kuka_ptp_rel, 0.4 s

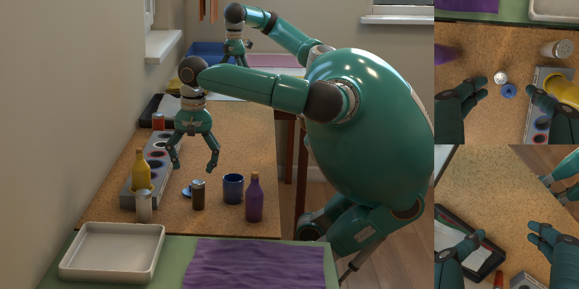R joints 128 81 -63 121 116 -102 -65, 412 -195 156, 0 0 -100, -75 66 0, 71, tips 0 -45 146, 12 43 147, -12 43 147. L joints 109 116 -68 101 -72 96 19, 427 496 121, 1 0 -100, 100 7 1, 64, tips 0 41 145, 12 -40 147, -12 -40 147. Torso joints 317. Base. Camera 189 1698 663, 14 -92 -37, -99 -15 0

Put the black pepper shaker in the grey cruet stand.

R: GRIP(71.2)
L: PTP_REL {A1 -2.01, A2 1.94, A3 -1.84, A4 2.95, A5 0.22, A6 -3.47, A7 -0.07}
L: GRIP(64.5)
